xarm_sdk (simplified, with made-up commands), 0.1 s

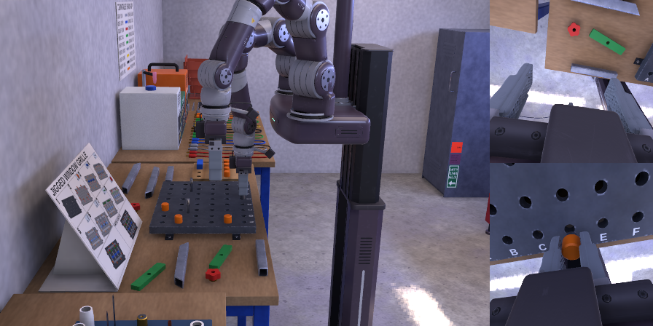R 237 -16 84, 0 -1 -100, 0 -100 1, 23. L 322 434 301, 0 0 -100, 0 -100 0, 94. Base. Camera 309 1671 692, -4 -96 -29, -100 4 2
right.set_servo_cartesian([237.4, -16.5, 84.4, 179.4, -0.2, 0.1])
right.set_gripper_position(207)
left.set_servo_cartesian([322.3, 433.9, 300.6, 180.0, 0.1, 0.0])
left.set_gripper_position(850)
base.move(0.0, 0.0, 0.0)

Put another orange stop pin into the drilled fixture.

right.set_servo_cartesian([239.2, 24.0, 82.2, 180.0, -0.1, 0.1])
right.set_gripper_position(0)
left.set_servo_cartesian([322.3, 433.9, 300.5, 180.0, 0.1, 0.0])
base.move(-0.1, 0.0, 0.0)
